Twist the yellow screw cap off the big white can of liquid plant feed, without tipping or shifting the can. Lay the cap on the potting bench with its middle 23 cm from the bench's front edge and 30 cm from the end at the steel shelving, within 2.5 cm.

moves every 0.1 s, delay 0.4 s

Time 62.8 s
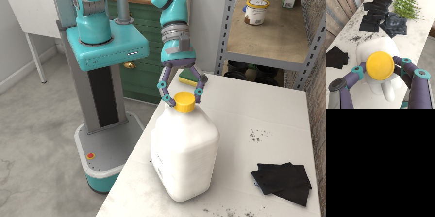C541 R511584356512576436402500482039t500472621i510525623m490526623e467542446

hold
hold
hold
R501509497501496501500
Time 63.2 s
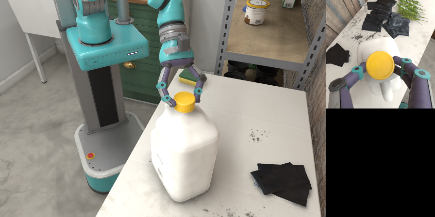C541 R511584356517576437403501475039t500472621i510526623m490525622e466540446

R500509497501494501500
hold
hold
Rm500478494
hold
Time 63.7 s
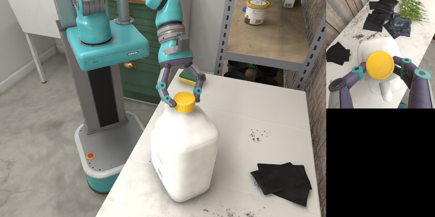C541 R511584356518576438404500472039t500472621i510526623m490525622e465539446

R501509497501497500500
R501509498501495501500
R501509498501494501500
hold
hold
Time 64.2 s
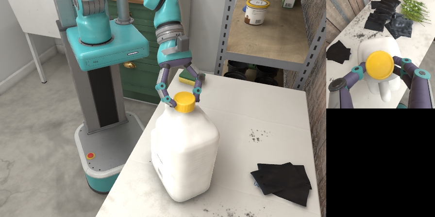C541 R511584356520576438405500470039t500471621i510525622m490525622e464539446

R501509497
hold
R501509497501497500500
R501509497501495500500
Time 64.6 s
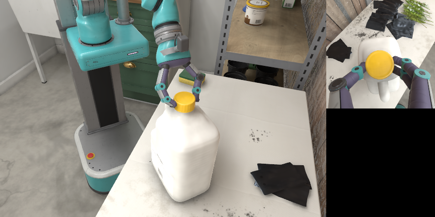C541 R511584356522576439406500467039t500471621i510525622m490524622e464538446

R501509497501494501500
R501509497501495501500
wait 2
R501509497501495500500
R501509497501493500500
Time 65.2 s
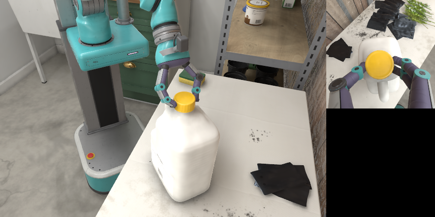C541 R511584356524576440407500464039t500471622i510525622m490524621e463538446

hold
R501509497500495501500m500481496
hold
R502508497501497501500
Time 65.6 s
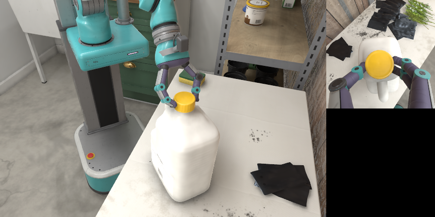C541 R510584356525576440407500462039t500471622i510525622m490523621e463538446

hold
hold
hold
R503509497
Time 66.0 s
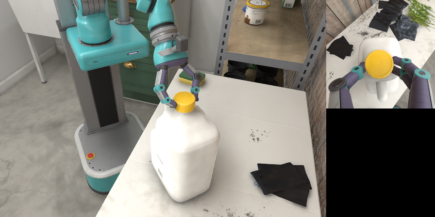C541 R510584356527576440409500459039t500471622i510525622m490523621e462537446

hold
Rm500478495
R504509496m500477494
hold
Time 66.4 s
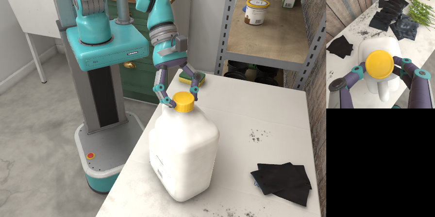C541 R510584357527576441409500458039t500471622i510525622m490524622e462537446

hold
hold
hold
hold
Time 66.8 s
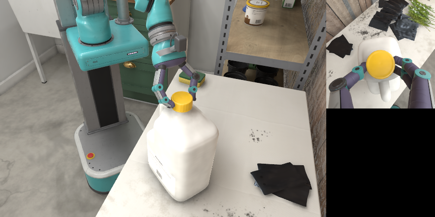C541 R509584357527576441409499458039t500473621i510526623m490525622e462537446

R506510496501502499500
R506510496501504499500
R506509497501505499500
R506509497501505499500
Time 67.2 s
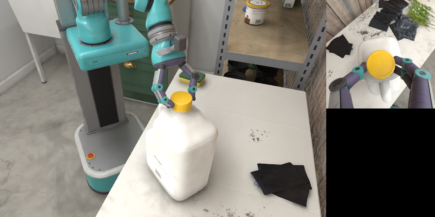C541 R509584357527576441410499457039t500473621i510527623m490526622e461537446

hold
hold
hold
hold
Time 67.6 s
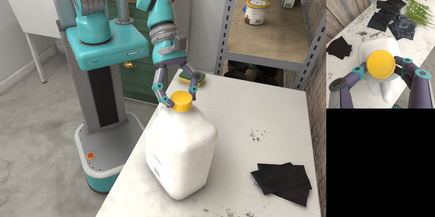C541 R509584357525576440408499462039t500473621i510527623m490526622e462537447

hold
hold
hold
R502508497502501499500t500523492i500479494m500479495
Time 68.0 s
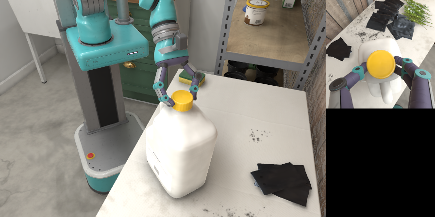C541 R510583357523576439407499464039t500473621i510527623m490526622e463537447

R501505498t500520494i500482495m500482496
R501503499t500517496i500484496m500484497
R502501498t500515497i500485497m500486498
R503501498t500514497i500486497m500487498
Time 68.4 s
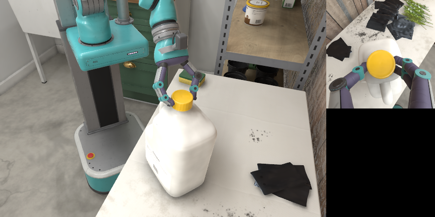C541 R510583357523576439407499464039t500473621i510527623m490526622e463537447

R503501497t500513497i500487497
Rt500512497m500488498
Ri500488498
Rm500489499
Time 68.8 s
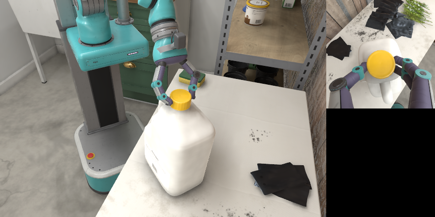C541 R509583358522577440406499465040t500473621i510527623m490527622e462536447

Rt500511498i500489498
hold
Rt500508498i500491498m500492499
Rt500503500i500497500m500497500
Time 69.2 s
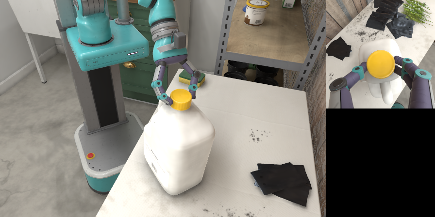C541 R509583357522577440406500465040t500472621i510528623m490527622e462536447

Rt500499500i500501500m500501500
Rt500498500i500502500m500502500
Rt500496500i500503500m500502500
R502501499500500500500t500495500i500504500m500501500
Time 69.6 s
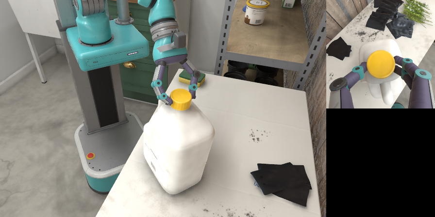C541 R509583358522577440406500465041t500472622i510528623m490527622e462536447

Rt500488500i500511500m500509500
Rm500509501
hold
hold
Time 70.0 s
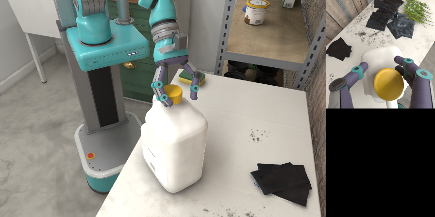C541 R510583357523577440406500465046t500471622i510530623m490531622e462536447

Rm500502500
hold
hold
hold
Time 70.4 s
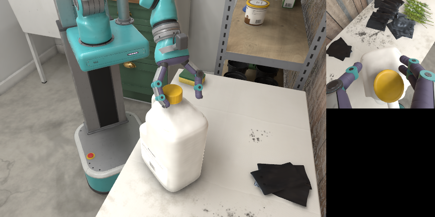C541 R510583357523577440406500465065t500460622i510540623m490539623e463537447

hold
hold
hold
hold
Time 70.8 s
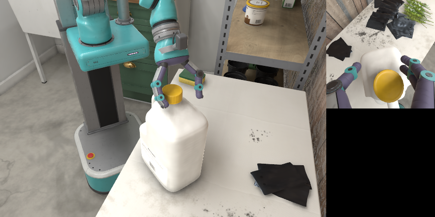C541 R510583357523577440406500465067t500459622i510541623m490541623e463536447

hold
hold
hold
hold
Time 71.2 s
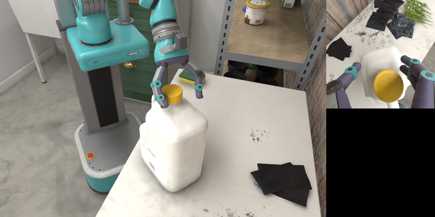C541 R510583357523577440406500465067t500459622i510541623m490541623e463536447

hold
hold
hold
hold
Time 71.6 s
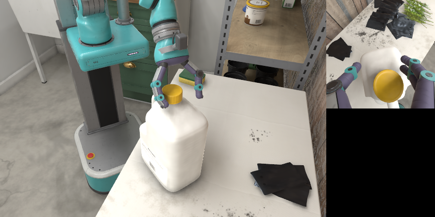C541 R510583357523577440406500465067t500459622i510541623m490541623e463536447

hold
hold
hold
hold
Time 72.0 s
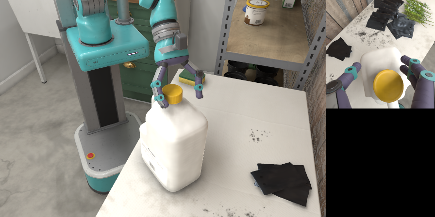C541 R510583357523577440406500465067t500459622i510541623m490541623e463536447

hold
hold
hold
hold
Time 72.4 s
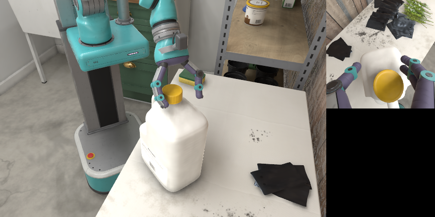C541 R510583357523577440406500465067t500459622i510541623m490541623e463536447

hold
hold
hold
hold
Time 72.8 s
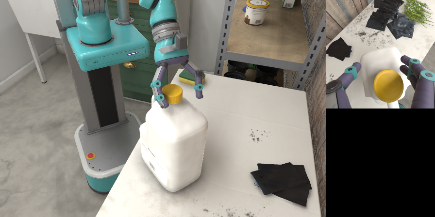C541 R510583357523577440406500465067t500459622i510541623m490541623e463536447

hold
hold
hold
hold
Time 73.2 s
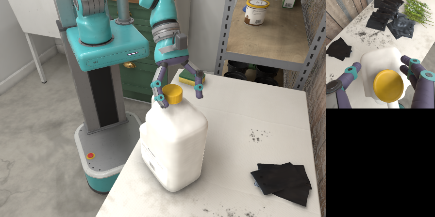C541 R510583357523577440406500465067t500459622i510541623m490541623e463536447

hold
hold
hold
hold
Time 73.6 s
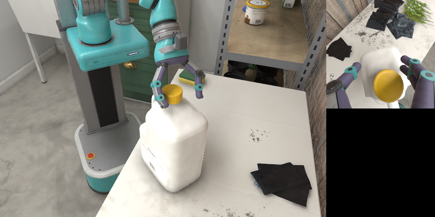C541 R510583357523577440406500465067t500459622i510541623m490541623e463536447

hold
hold
hold
hold
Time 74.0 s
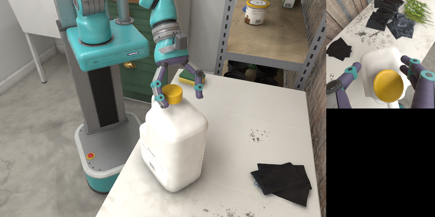C541 R510583357523577440406500465067t500459622i510541623m490541623e463536447

hold
hold
hold
hold
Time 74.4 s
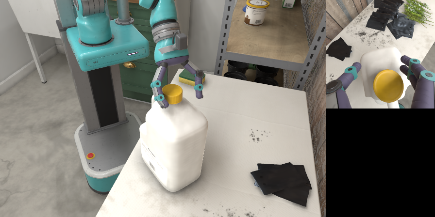C541 R510583357523577440406500465067t500459622i510541623m490541623e463536447

hold
hold
hold
hold
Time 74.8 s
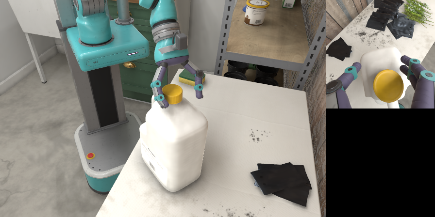C541 R510583357523577440406500465067t500459622i510541623m490541623e463536447

hold
hold
hold
hold
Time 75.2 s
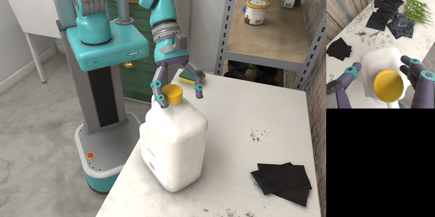C541 R510583357523577440406500465067t500459622i510541623m490541623e463536447

hold
hold
hold
hold
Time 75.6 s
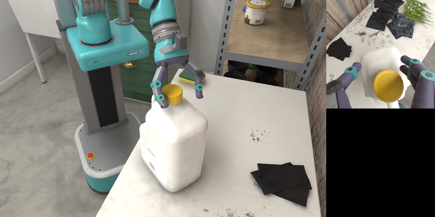C541 R510583357523577440406500465067t500459622i510541623m490541623e463536447

hold
hold
hold
hold
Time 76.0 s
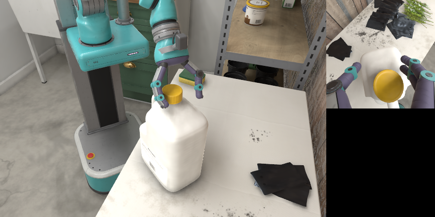C541 R510583357523577440406500465067t500459622i510541623m490541623e463536447

hold
hold
hold
hold
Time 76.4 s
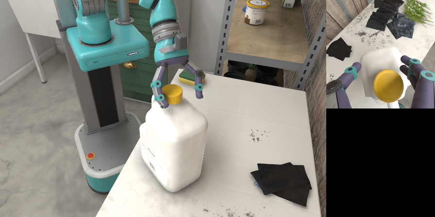C541 R510583357523577440406500465067t500459622i510541623m490541623e463536447

hold
hold
hold
hold
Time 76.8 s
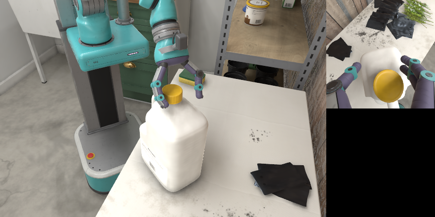C541 R510583357523577440406500465067t500459622i510541623m490541623e463536447

hold
hold
hold
hold
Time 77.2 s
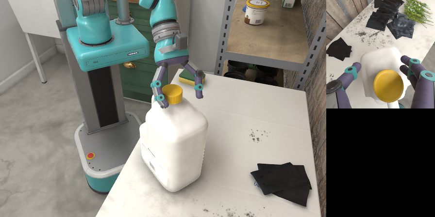C541 R510583357523577440406500465067t500459622i510541623m490541623e463536447

hold
hold
hold
hold
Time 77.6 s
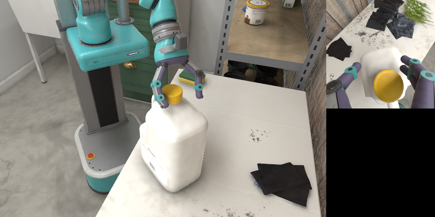C541 R510583357523577440406500465067t500459622i510541623m490541623e463536447

hold
hold
hold
hold
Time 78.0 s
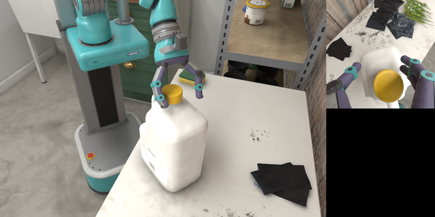C541 R510583357523577440406500465067t500459622i510541623m490541623e463536447

hold
hold
hold
hold
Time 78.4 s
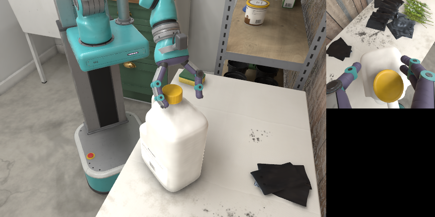C541 R510583357523577440406500465067t500459622i510541623m490541623e463536447

hold
hold
hold
hold
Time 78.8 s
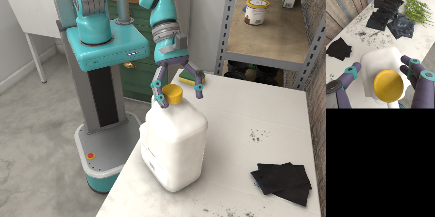C541 R510583357523577440406500465067t500459622i510541623m490541623e463536447

hold
hold
hold
hold
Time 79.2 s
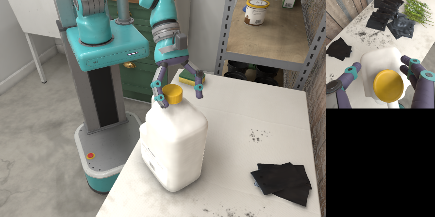C541 R510583357523577440406500465067t500459622i510541623m490541623e463536447

hold
hold
hold
hold
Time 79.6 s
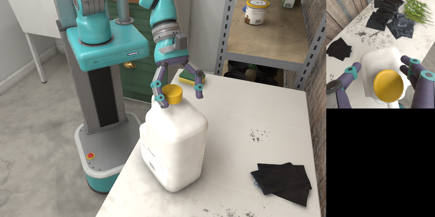C541 R510583357523577440406500465067t500459622i510541623m490541623e463536447

hold
hold
hold
hold
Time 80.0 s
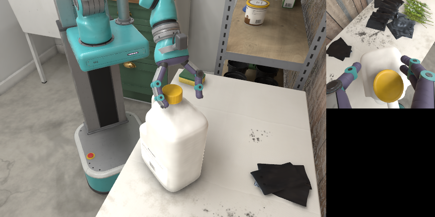C541 R510583357523577440406500465067t500459622i510541623m490541623e463536447

hold
hold
hold
hold
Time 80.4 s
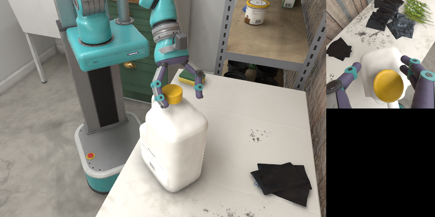C541 R510583357523577440406500465067t500459622i510541623m490541623e463536447

hold
hold
hold
hold
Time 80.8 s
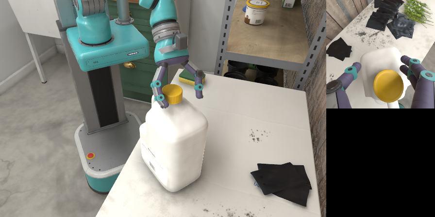C541 R510583357523577440406500465067t500459622i510541623m490541623e463536447

hold
hold
hold
hold
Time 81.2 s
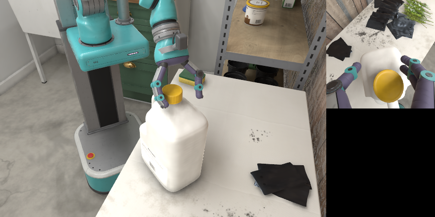C541 R510583357523577440406500465067t500459622i510541623m490541623e463536447

hold
hold
hold
hold
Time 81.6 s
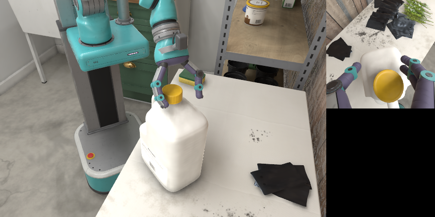C541 R510583357523577440406500465067t500459622i510541623m490541623e463536447

hold
hold
hold
hold
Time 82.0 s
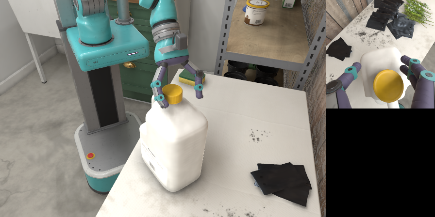C541 R510583357523577440406500465067t500459622i510541623m490541623e463536447

hold
hold
hold
hold
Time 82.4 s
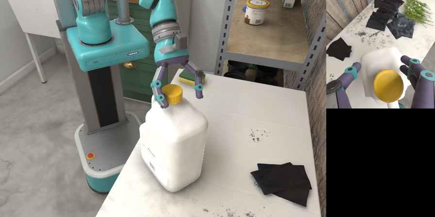C541 R510583357523577440406500465067t500459622i510541623m490541623e463536447

hold
hold
hold
hold
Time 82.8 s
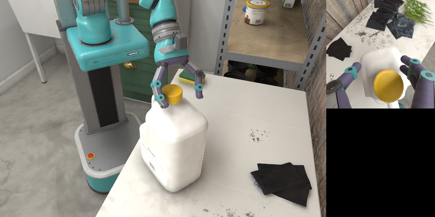C541 R510583357523577440406500465067t500459622i510541623m490541623e463536447

hold
hold
hold
hold
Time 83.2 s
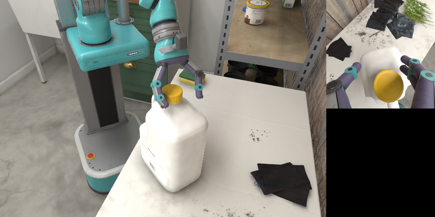C541 R510583357523577440406500465067t500459622i510541623m490541623e463536447

hold
hold
hold
hold
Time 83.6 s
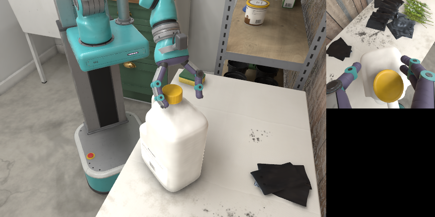C541 R510583357523577440406500465067t500459622i510541623m490541623e463536447

hold
hold
hold
hold
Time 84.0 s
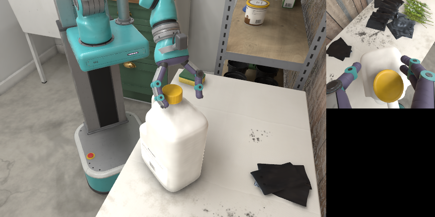C541 R510583357523577440406500465067t500459622i510541623m490541623e463536447

hold
hold
hold
hold
